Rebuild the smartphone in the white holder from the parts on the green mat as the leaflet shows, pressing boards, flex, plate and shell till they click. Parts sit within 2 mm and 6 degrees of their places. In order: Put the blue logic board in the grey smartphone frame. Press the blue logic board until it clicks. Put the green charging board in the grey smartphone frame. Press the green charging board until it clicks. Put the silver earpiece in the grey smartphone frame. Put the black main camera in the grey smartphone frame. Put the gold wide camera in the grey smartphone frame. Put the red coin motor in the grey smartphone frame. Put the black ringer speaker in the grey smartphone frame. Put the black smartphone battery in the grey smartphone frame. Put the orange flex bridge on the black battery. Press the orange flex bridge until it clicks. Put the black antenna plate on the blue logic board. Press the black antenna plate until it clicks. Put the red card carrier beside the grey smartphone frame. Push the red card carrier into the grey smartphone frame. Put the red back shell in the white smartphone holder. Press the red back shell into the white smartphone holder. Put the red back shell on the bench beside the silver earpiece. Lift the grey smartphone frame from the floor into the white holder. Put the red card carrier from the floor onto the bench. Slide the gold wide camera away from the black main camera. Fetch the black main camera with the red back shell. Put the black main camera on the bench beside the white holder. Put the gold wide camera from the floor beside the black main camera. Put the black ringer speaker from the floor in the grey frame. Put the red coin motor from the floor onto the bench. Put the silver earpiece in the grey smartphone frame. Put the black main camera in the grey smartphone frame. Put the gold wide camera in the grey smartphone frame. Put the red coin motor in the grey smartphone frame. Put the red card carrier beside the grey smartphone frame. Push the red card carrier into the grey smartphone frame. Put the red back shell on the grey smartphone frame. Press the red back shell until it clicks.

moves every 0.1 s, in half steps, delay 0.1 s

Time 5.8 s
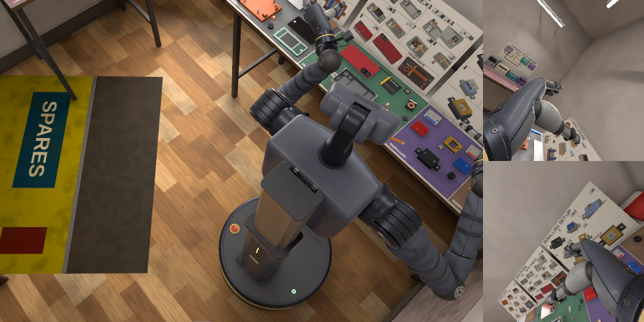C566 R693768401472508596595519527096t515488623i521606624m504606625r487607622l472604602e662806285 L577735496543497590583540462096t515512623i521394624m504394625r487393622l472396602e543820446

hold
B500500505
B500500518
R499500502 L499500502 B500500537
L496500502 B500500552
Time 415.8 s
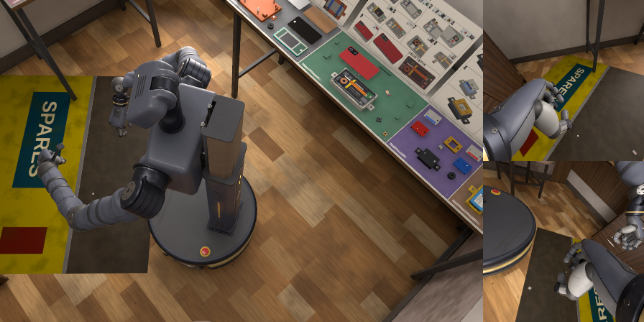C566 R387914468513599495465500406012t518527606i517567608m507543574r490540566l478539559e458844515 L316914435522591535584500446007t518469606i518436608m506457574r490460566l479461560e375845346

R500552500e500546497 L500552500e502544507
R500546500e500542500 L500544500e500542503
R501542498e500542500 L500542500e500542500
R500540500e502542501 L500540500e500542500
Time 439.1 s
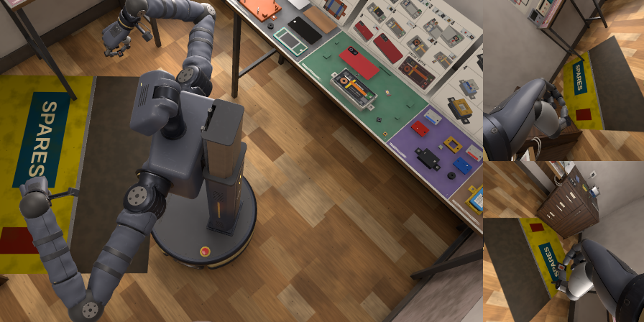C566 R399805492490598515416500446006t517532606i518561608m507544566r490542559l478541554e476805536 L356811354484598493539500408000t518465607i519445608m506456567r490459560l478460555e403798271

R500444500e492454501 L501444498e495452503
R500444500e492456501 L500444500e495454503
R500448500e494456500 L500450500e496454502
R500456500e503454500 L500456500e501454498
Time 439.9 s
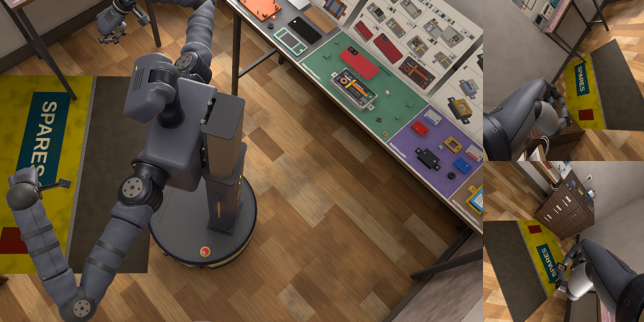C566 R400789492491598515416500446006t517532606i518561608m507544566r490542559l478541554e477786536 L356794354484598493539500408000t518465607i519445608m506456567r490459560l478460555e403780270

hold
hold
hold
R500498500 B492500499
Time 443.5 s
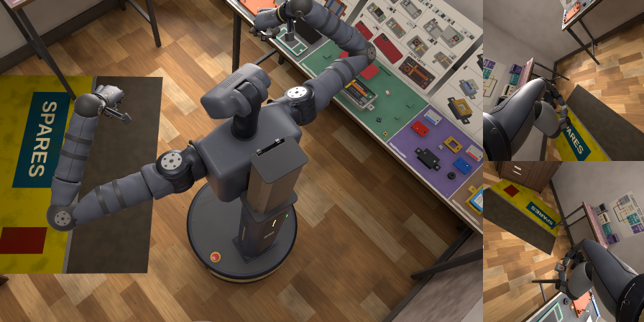C566 R535789497504598518402500520006t517531607i518560608m507544566r490542559l478541554e618786478 L408794428484598507464500407000t518465607i519445608m506456567r490459560l478460555e385780331

B500500414
B500500413
B500500413
B500500412
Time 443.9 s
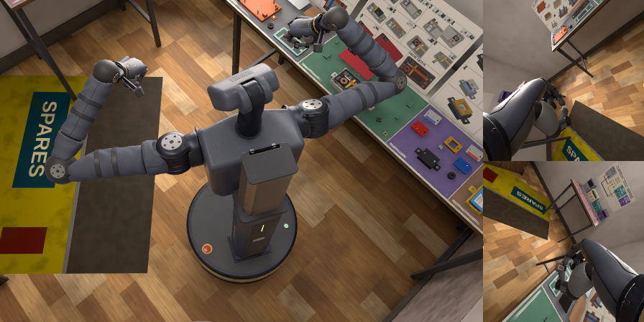C566 R565789489508598516410500544006t517531607i518560608m507544566r490542559l478541554e640786449 L425794454486598510441500419000t518465607i519445608m506456567r490459560l478460555e377780366

L500500500 B500500413
B500500413
B500500414
Rt500502498 B500500415
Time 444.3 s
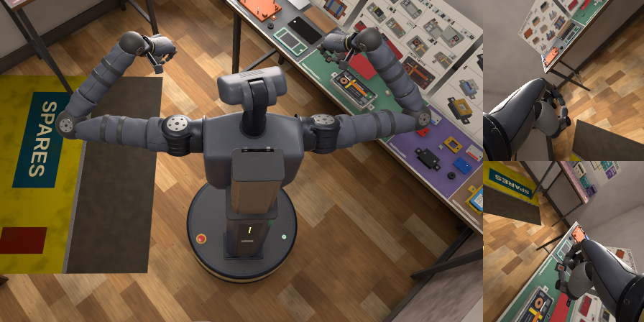C566 R592789473512598513425500566006t517531607i518560608m507544566r490542559l478541554e654786415 L447794476489598514423500437000t518465607i519445608m506456567r490459560l478460555e379781403

B500500417
B500500419
B500500421
B500500423
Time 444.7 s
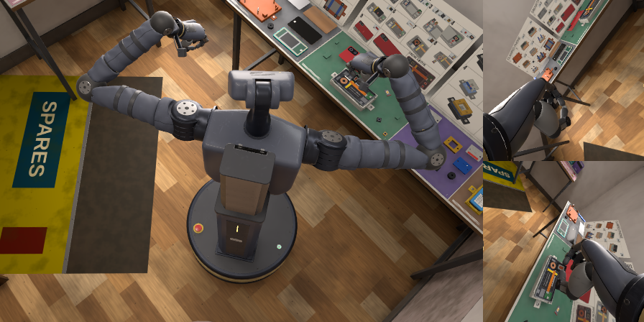C566 R613789452515598510443500582006t518532607i518560608m507544566r490542559l478541554e659786380 L473794490493598516409500458000t518465607i519445608m506456567r490459560l478460555e390781437

B500500426
B500500430
B500500434
B500500438
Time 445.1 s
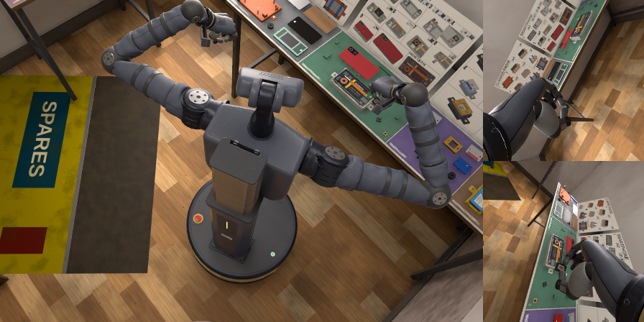C566 R627789430517598506462500593006t518532607i518560608m507544566r490542559l478541554e656786349 L499794497496598517402500478000t518465607i519445608m506456567r490459560l478460555e406781464

R499500502 B500500441
B500500445
L497500500 B500500450
B500500455
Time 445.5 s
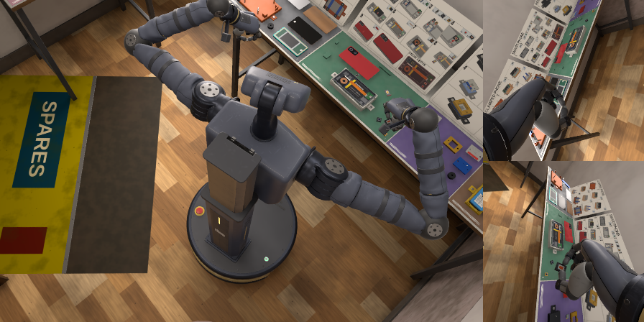C566 R634789410518598503479500598006t518532607i518560608m507544566r490542559l478541554e649786325 L519794498499598518400500495000t518465607i519445608m506456567r490459560l478460555e423781482

B500500460
B500500465
B500500471
B500500476
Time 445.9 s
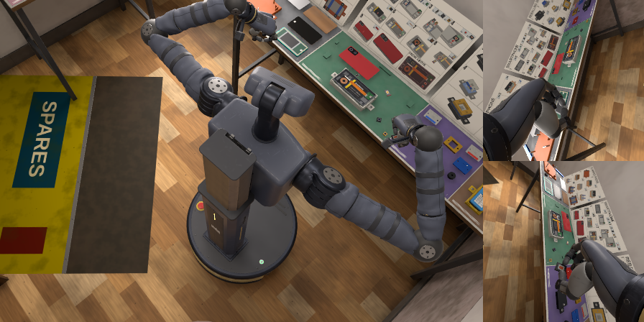C566 R637789397518598501490500600006t518532607i518560608m507544566r490542559l478541554e641786310 L533794498501598518400500507000t518465607i519445608m506456567r490459560l478460555e436780493

R499498502 B500500481
B500500486
R500500503500498500500 L497500500 B500500492
hold
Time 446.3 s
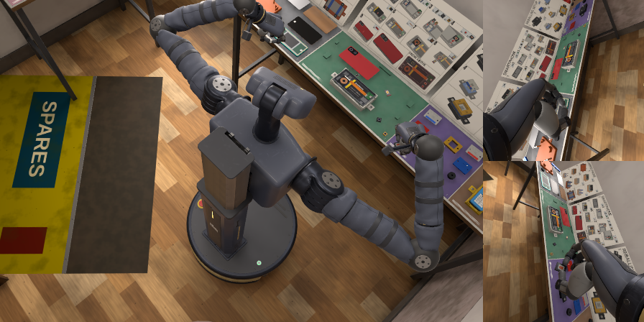C566 R637789391518598501495500600006t518532607i518560608m507544566r490542559l478541554e637786303 L539794497502598518401500512000t518465607i519445608m506456567r490459560l478460555e443780498

hold
R502508515500496500500 L518508500504504498500
R505518534499492502500 L538518502508508497500
R509528548500488503500 L557528505514510496500
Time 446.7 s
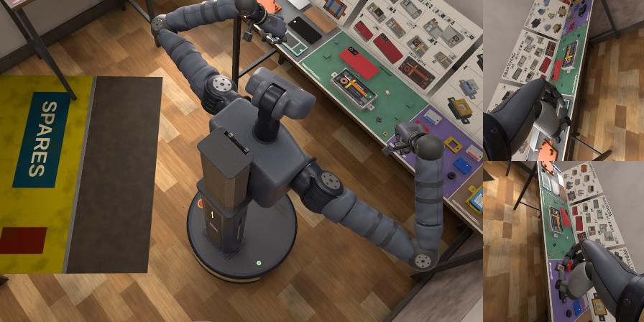C566 R638790393518598501493500600006t518532607i518560608m507544566r490542559l478541554e638787304 L542795496504598520401501514000t518465607i519445608m506456567r490459560l478460555e444781498

R512532553500486503500 L567532506517512496500
R510532552499486502500 L570534503517514496500
R509530553499486502500 L571534504517514493500
R509530553500486503500 L571534504517514493500
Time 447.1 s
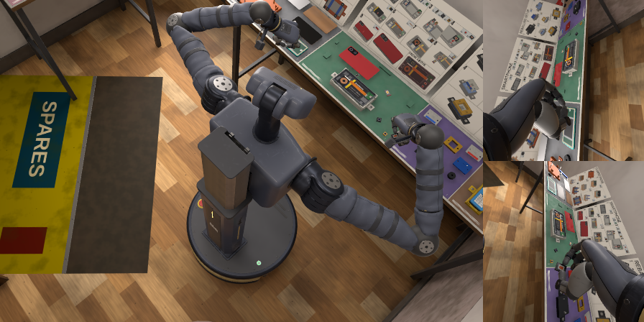C566 R640796404516599502483501598006t518532607i518560608m507544566r490542559l478541554e643794315 L556802498508595530403501524000t518465607i519445608m506456567r490459560l478460555e456786505

R511530555500486503500 L571534504518514495500
R511530555500486503500 L571534504518514495500t499496498
R509530553500486503500 L570534506517514493500i500503499l500500499
R510532552500488500500 L570536503517514493500i501503499m500500499r500499499
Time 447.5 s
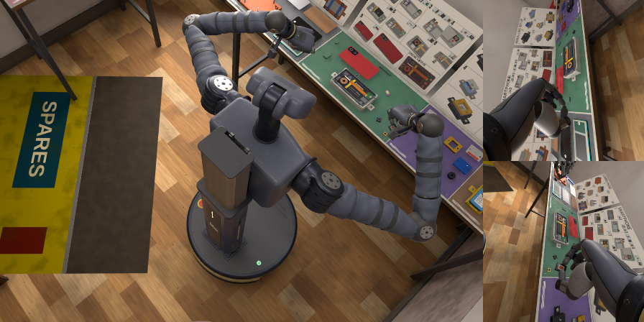C566 R642803416513599503472501596006t518532607i518560608m507544566r490542559l478541554e646799326 L572809499516590540406501534000t517465606i519445608m506456567r490459560l478460555e469792510

R509530553500488500500 L568536501519514493500
R509530553500486503500 L561534500525516487500i501504498
R509530553500486503500 L548534500531516482500
R509530553500486503500 L528532495535514478500
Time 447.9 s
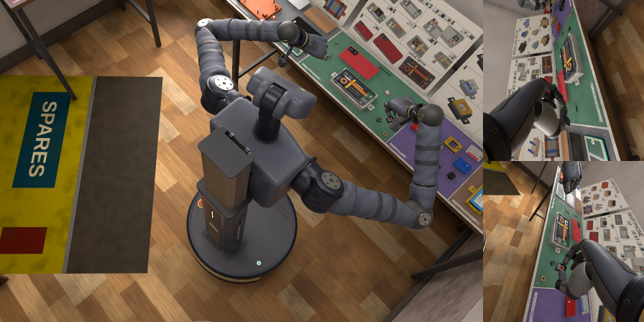C566 R644810427511599503463501593006t518532607i518560608m507544566r490542559l478541554e648804337 L586816500527581552410501544000t517464606i519445609m506456567r490458559l478460554e480799511

R509530553500486503500 L512528492538514475500
R509530553502486501500 L504526490539514473500
R508528552500488500500 L499526492541514472500t501497498i500503498
R508522542500490500500 L497524492541512472500m500500501
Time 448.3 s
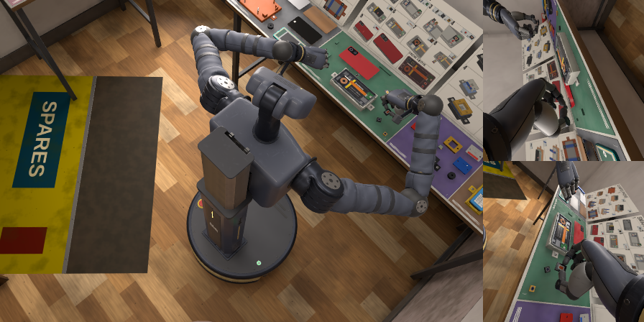C566 R646816439508600504453500588006t518532607i518560608m507544566r490542559l478541554e648807348 L590821499546558568416503554000t517464606i519445609m506456566r490458559l478460554e476805509

R506516529500492500500 L494522492539512471500
R502510515 L495522490539512471500r500501501l501500501
L497524492541512472500e462544467
L497522495541512472500r499500500
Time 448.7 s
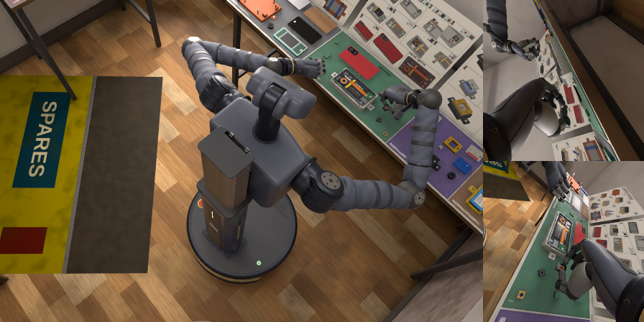C566 R647820444508600504449500586006t518532607i518560608m507544566r490542559l478541554e647808355 L589825498561525575422504562000t517464606i519445608m506456567r490459560l479460554e467814503

L494524495537512474500r500500499l500500499
L495526496528508480500t501498499
L497524497520504486500
L500514500512502492500
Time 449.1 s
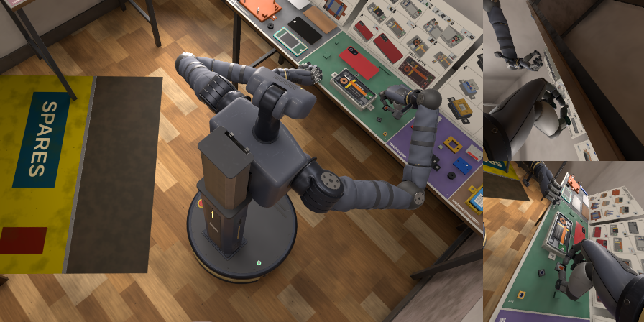C566 R647820444508600504449500586006t518532607i518560608m507544566r490542559l478541554e647808355 L589830497568497573427501568000t518464606i519445608m506456567r490459559l478460554e460826493

L500506500r500500501l500500501
hold
hold
L502504501
L502510501
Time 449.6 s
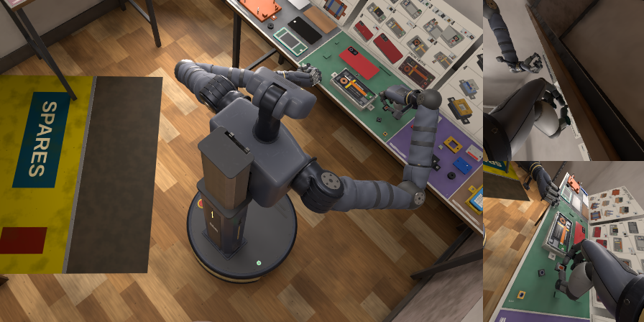C566 R647820444508600505449500586006t518532607i518560608m507544566r490542559l478541554e647808355 L589831496569493572427500569000t518464606i519445608m506456567r490459560l478460555e459830489

L502514501
L502512501
hold
L498504499
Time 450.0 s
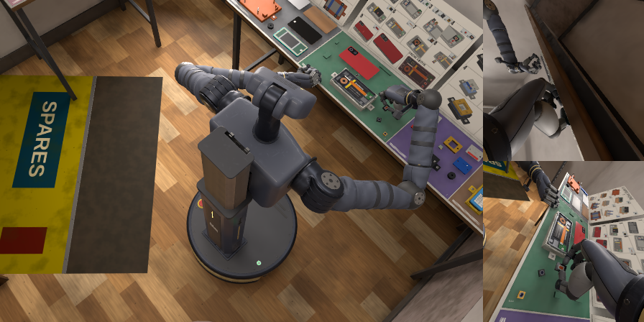C566 R647820444508600505449500586006t518532607i518560608m507544566r490542559l478541554e647808355 L589833497569493572427500569000t518464606i519445608m506456567r490459560l478460555e459833487

hold
hold
hold
hold
L498502499
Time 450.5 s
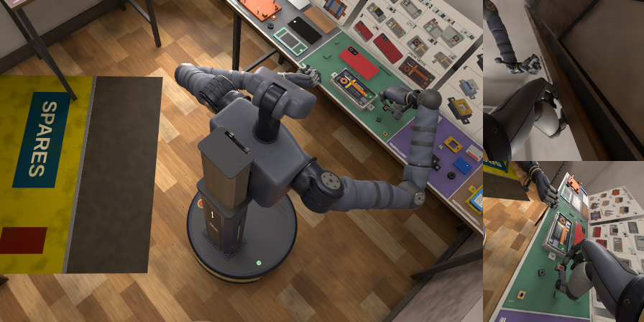C566 R647820444508600505449500586006t518532607i518560608m507544566r490542559l478541554e647808355 L589834497569493572427500569000t518464606i519445608m506456567r490459560l478460555e459833487

L497502497
L497502495
hold
hold
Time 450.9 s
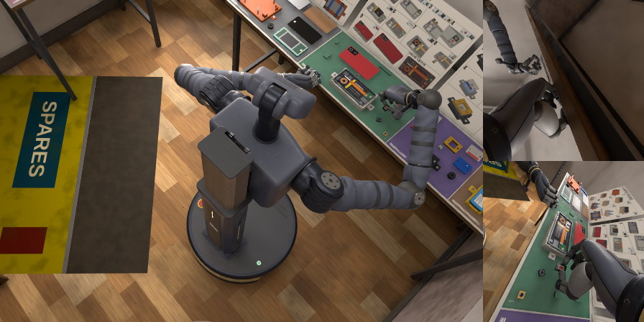C566 R647820444508600505449500586006t518532607i518560608m507544566r490542559l478541554e647808355 L588834496569493572427500569000t518464606i519445608m506456567r490459560l478460555e459833486

L500500500
hold
Lt500499500
Ri500497499 Li500501500
Lt500501500i500499500
Lt500502500i500497500
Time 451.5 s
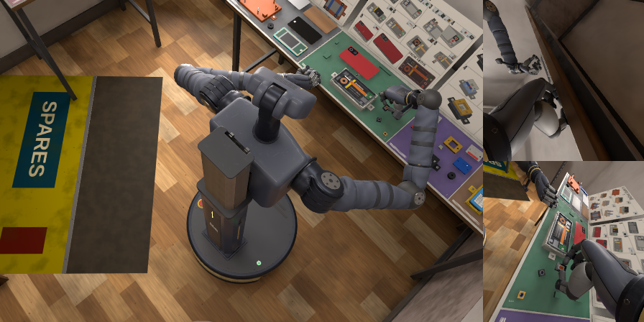C566 R647820444508600505449500586005t518532607i518560608m507544566r490542559l478541554e647808355 L588834496569493572427500569000t518464606i519445608m506456567r490459560l478460555e459833486

Lt500504500i499496500
Lt500505500i499495500
Li499492499m500500502r500500502l500500502
Li499493499
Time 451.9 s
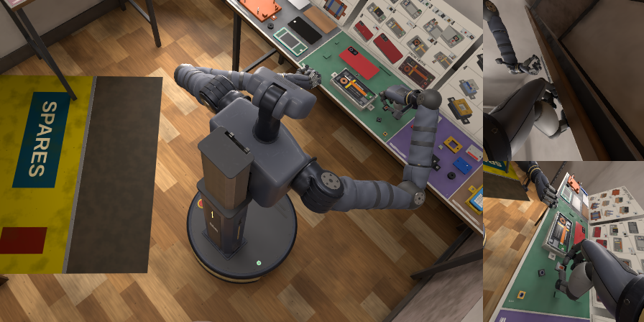C566 R647820444508600505449500586005t518532607i518560608m507544566r490542559l478541554e647808355 L588834496569493572427500569005t518468606i518440608m506456567r490459560l478460555e459833486

Lm500500502r500500502
Li500499500m500500505r500500502l500500502
Li500501500r500500502
Li500502500r500500502
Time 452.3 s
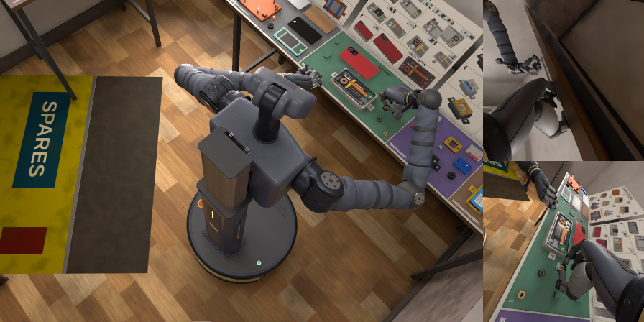C566 R647820444508600505449500586005t518532607i518560608m507544566r490542559l478541554e647808355 L588834496569493572427500569009t518470606i517435607m506457572r490459563l478460557e459833486

Lr500500502l501500501
Lm500500501
Lr500501501l501501501
L500498500
L497492497
L495484496497500503500
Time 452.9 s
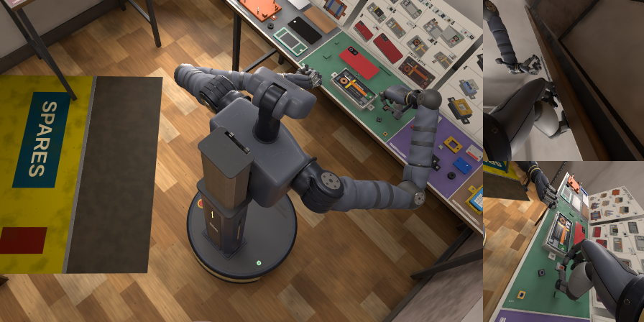C566 R647820444508600505449500586005t518532607i518560608m507544566r490542559l478541554e647808355 L588834496569493572427500569008t518470606i518436607m506457574r490460566l479461559e459833486

L495476496492500509500
L497472497484500518500
L498470499478500528500
L499470502474500533500
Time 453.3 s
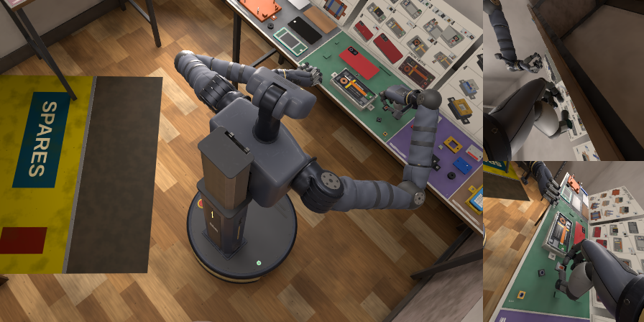C566 R647820444508600504449500586005t518532607i518560608m507544566r490542559l478541554e647808355 L588829495569505573427499569008t518470606i518436607m506457574r490460566l479461559e460824494

L496476502475500529500
L497482500480500523500
L498488499488502514500
hold
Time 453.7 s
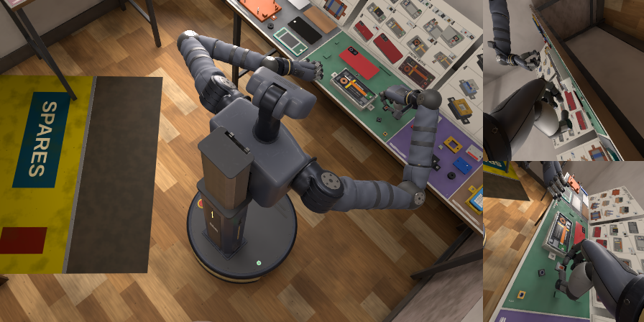C566 R647820444508600505449500586005t518532607i518560608m507544566r490542559l478541554e647808355 L587825495565529570428496569008t518470606i518436607m506457574r490460566l479461559e463807504

L501500498499500502500
hold
hold
R499492502500504503500 L502490501488496508500
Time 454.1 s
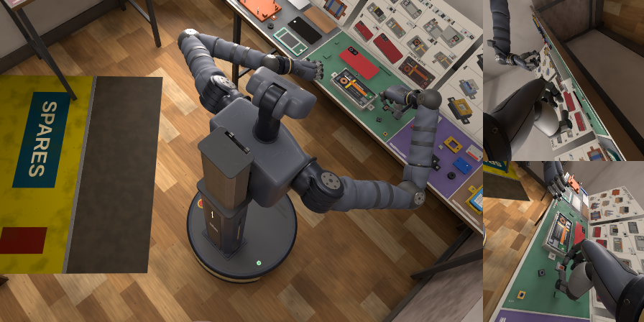C566 R647820444508600505449500586005t518532607i518560608m507544566r490542559l478541554e647808355 L587825495565531569428496569008t518470606i518436607m506457574r490460566l479461559e464806505

R497484503499512504500 L503482503475492516500
R489488509498528506500 L504472501465488525500
R481498518495542509500 L506470502457484531500
R477504523495552512500 L511470502451482531500
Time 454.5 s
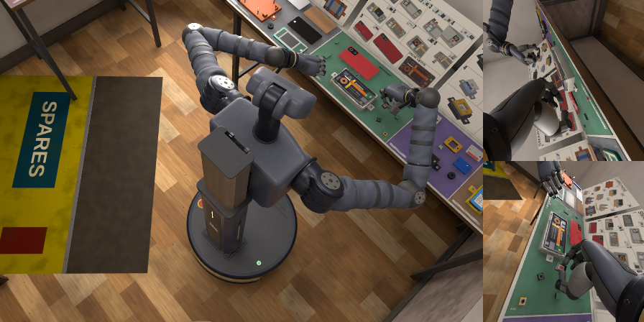C566 R645818446505600502463500593005t518532607i518560608m507544566r490542559l478541554e647808355 L588822495555552565424499565008t518470606i518436607m506457574r490460566l479461559e468801508

R476508524495558512500 L519474503449480530500
R476510524498558511500 L529478507449476527500
R476510524499558513500 L536486508449474524500
R476512521501560514500 L545492510449472519500
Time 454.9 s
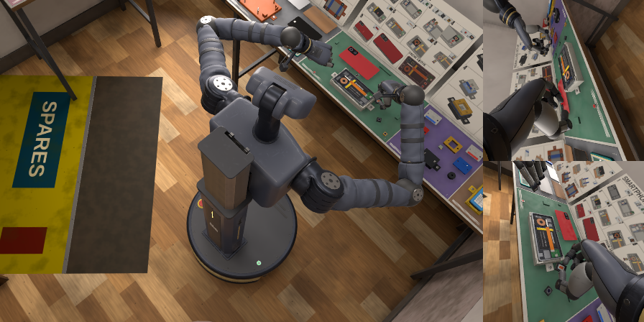C566 R640819451496600499503501600005t518532607i518561608m507544566r490542559l478541554e646809357 L591818496531583547414503551008t518470606i518436607m506457574r490460566l479461559e482796512

R476514521501560514500 L550496512450470517500
R477518520502558513500 L553498512450468517500e572492500
R478520518505558512500 L553498512452468519500
R480524514505558512500 L550500512453470517500
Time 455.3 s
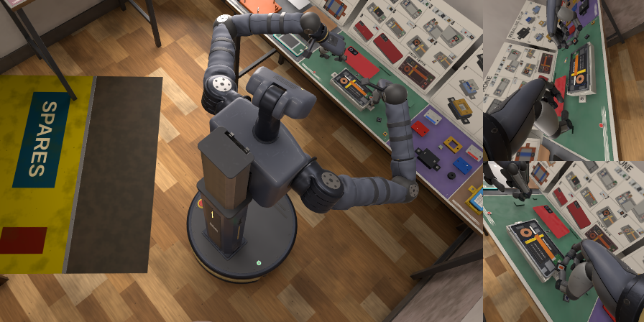C566 R635823456487599504546502589005t518532607i518561609m507544566r490542559l478541554e645812361 L601818497511598517404506528008t518470606i518436607m506457574r490460566l479461559e497795513

R484528512506556511500 L545502513458474514500
R491528508506546508500 L533502511467480511500
R495526503506532505500 L523500507478484507500
R497516500503516503500 L511500502489492504500
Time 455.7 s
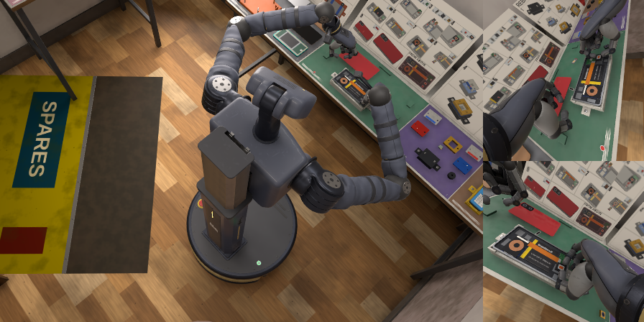C566 R632828458483597515575503566005t518532607i518561609m507544566r490542559l478541554e641818365 L610818499500599488401501510008t518470606i518436607m506457574r490460566l479461559e510795511

hold
L500500500
hold
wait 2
R500504500497500500500
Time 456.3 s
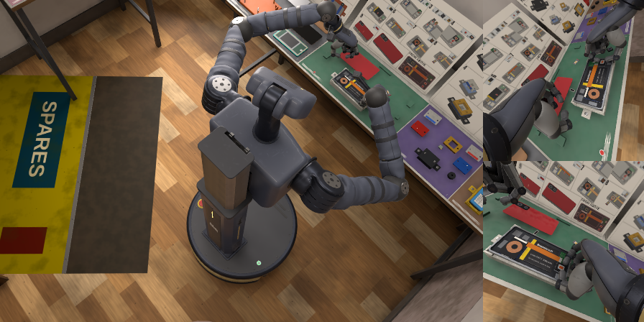C566 R632830458483597516577503563005t518532607i518561609m507544566r490542559l478541554e640820365 L611818499499599486400500508008t518470606i518436607m506457574r490460566l479461559e511795510

R500506500
R500504500497498500500
hold
R500500500500500500500
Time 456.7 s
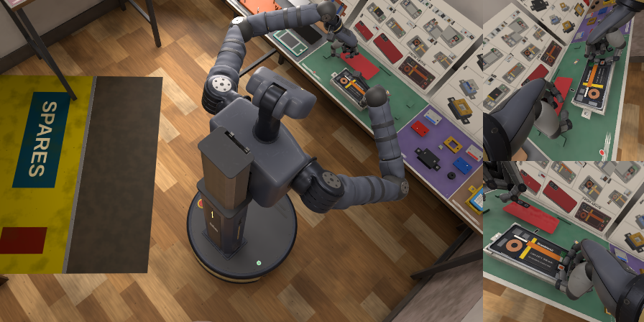C566 R632831458483597514577505564005t518532607i518561609m507544566r490542559l478541554e640820366 L611818499499599486400500508008t518470606i518436607m506457574r490460566l479461559e511795510

hold
hold
Rt500501499i501498499
Rt501500500i500499500
Rt500498500i500502500
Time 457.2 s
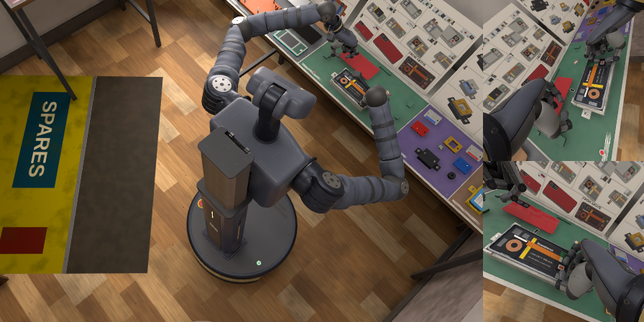C566 R632831458483597514577504564005t518532607i518561609m507544566r490542559l478541554e640820366 L611818499499599486400500508008t518470606i518436607m506457574r490460566l479461559e511795510

Rt500497500i500503500
Ri499504500m500500501r500500501l500500501
Rt500499500m500500503r500500502l500500502
hold
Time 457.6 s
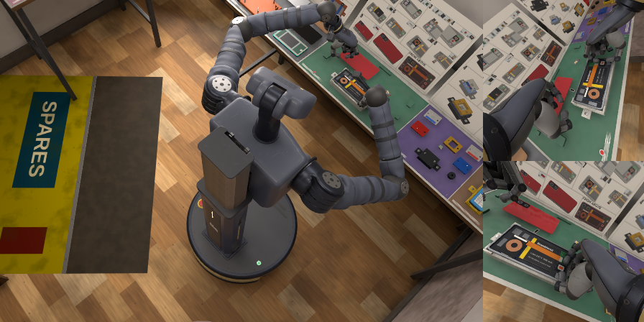C566 R632831458483597514577504564010t518529607i518563608m507544567r490542559l478541554e640820366 L611818499499599486400500508008t518470606i518436607m506457574r490460566l479461559e511795510

Ri500502500r500499501l500499501
hold
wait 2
R505480497506500505500 L514504496500512500500t500499500i500501500
R512458489516500512500e510490474 L531510492500526500500t500496499i501504499m500500498r500500499l500500499
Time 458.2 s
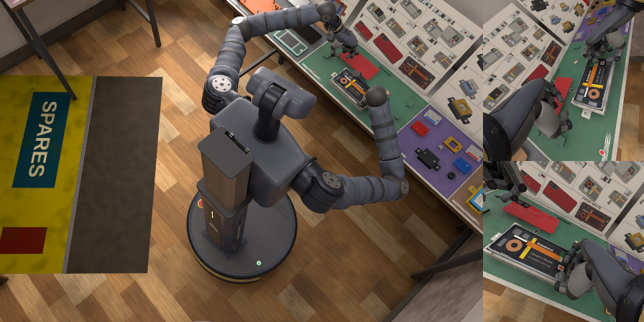C566 R632831458483597514577504564010t518529606i518565608m507544569r490541561l478540556e640820366 L611818499499599486400500508008t518470606i518436607m506457574r490460566l479461559e511795510

R524440481527498518500i500499500m500499502r500500502l501500501 L546516487500538500500t500499500i500501500m500499500r499500500l500500501
R537430474534498525500m500499503l501500502 L553520483502546501500t500496499i501504499m500500498r500500498l500500499
R543428469537498530500m500500504 L556526482502550501500t500501500i500501500m500500501r500500501l500500501
R545428467539498532500r500500502l500500502 L554530484500550500500t500497499i500504499m500500499r500500499l500500499
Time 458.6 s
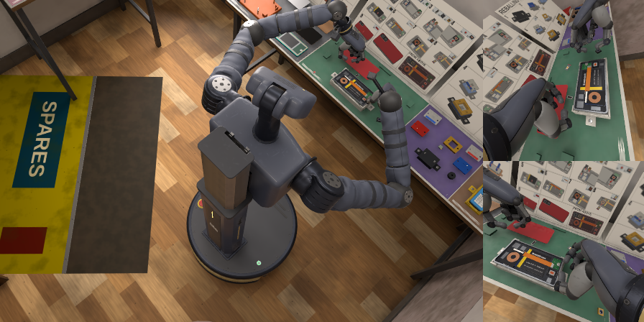C566 R636819455471590531576503565010t518529606i518565608m507543571r490541562l479540557e642819357 L619821496495599487406500533005t518467605i518438607m506456573r490460565l479461559e524796506

R543432469539498532500 L543538487501550498500t500501501i500499501m500500502r500500501l500500501
R541436472536498529500r500500502 L533544489501548498500i500498501m500500501
R534446474530500524500l500499501 L519542493501540498500
R526460480524502518500r500499502 L511534496500528500500
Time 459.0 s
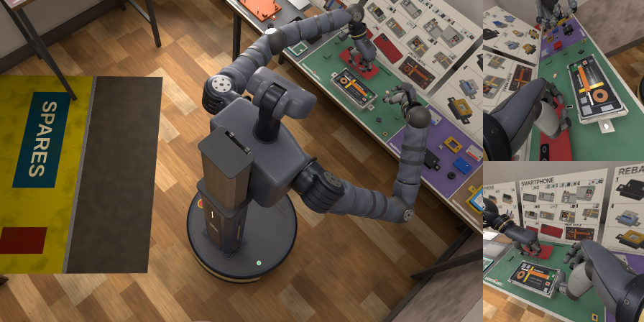C566 R644803450452570553575501567010t518529606i518565608m507544574r490541564l478540559e642821345 L628829493491599489424500565004t518467606i518439608m506457574r490460566l478461559e542794496

R514478491513500509500 L503520500500516500500
R504492498 L500508500
hold
hold
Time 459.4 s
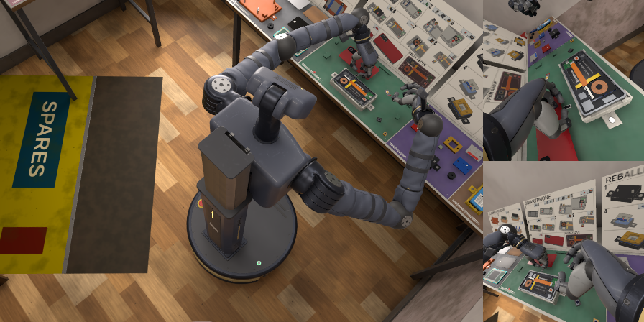C566 R648797447446559560575500567010t518529606i518565608m507544574r490540566l478539559e641822342 L630834493489599490434500575005t518467606i518438608m506457574r490460566l478461560e549793490

hold
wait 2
R499502502
hold
hold
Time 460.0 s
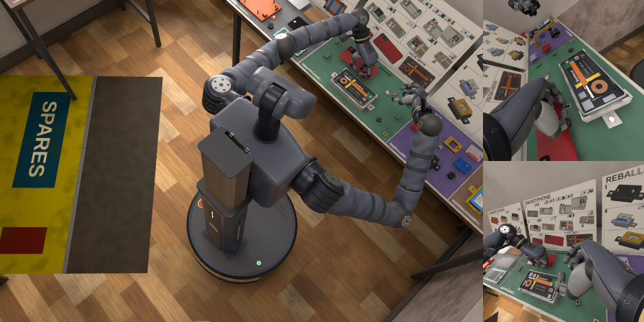C566 R648797447447560560575500567010t518529606i518565608m507544574r490540566l478539559e641822342 L630834493489599491434500575005t518467606i518438608m506457574r490460566l478461560e549793490

hold
L498508493
L498516487501502498500
L499520489
L500518494
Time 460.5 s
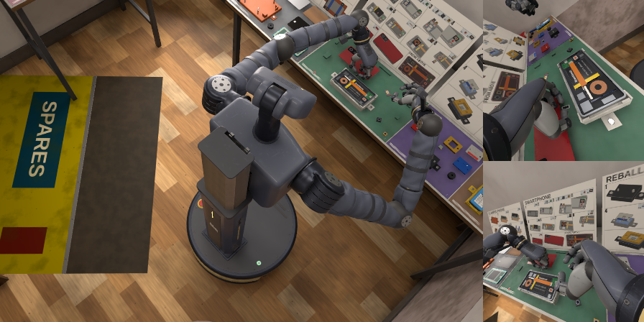C566 R648797447446560560575500567010t518529606i518565608m507544574r490540566l478539559e641822342 L630836491490599491434500576005t518467606i518438608m506457574r490460566l478461560e548795491

hold
hold
L500500500
hold
Lt500496500i500504500
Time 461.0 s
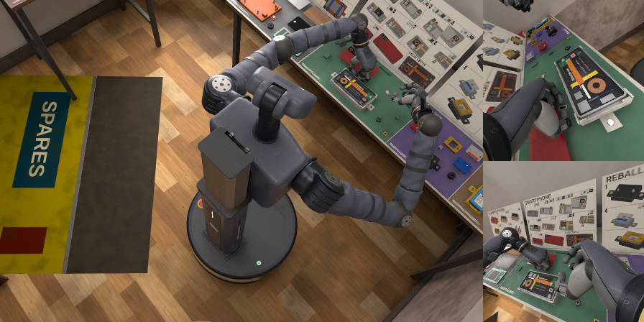C566 R648797447447560560575500567010t518529606i518565608m507544574r490540566l478539559e641822342 L630838491490599491435500576005t518467606i518438608m506457574r490460566l478461560e548797491

Lt500495500i500505500
L500502500i500505500
Li501505500
Lt500501500i501505500
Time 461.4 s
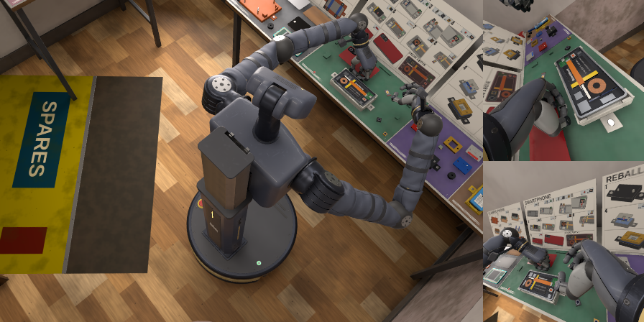C566 R648797447447560560575500567010t518529606i518565608m507544574r490540566l478539559e641822342 L630838491490599491435500576000t518463606i518443608m506457574r490460566l478461560e548797491

Lt500503499i500501499
R499500502 Lt500500498i500501498m500500497r500500498l501500498
Lr500500497
L499500502t500497499i500503499m500500497r500500497l501500497
Lt500498500m500500497r500500497
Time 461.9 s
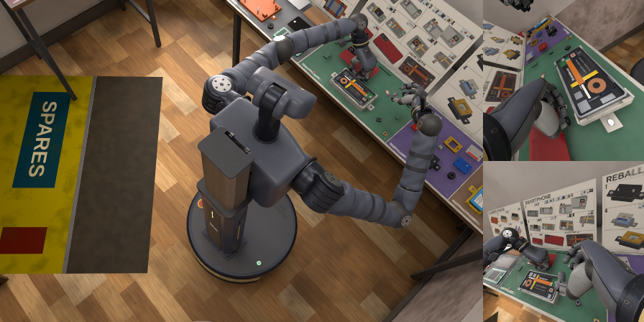C566 R648798448447560560575500567010t518529606i518565608m507544574r490540566l478539559e641822343 L630839491490599491435500576000t518464605i519444607m506456572r490460564l479461558e548797491

Lm500500497r500500497l500500498
R501500498 Lm500500497l500500498
Lm500500497r500499498l500499498
R500500500 L501494498
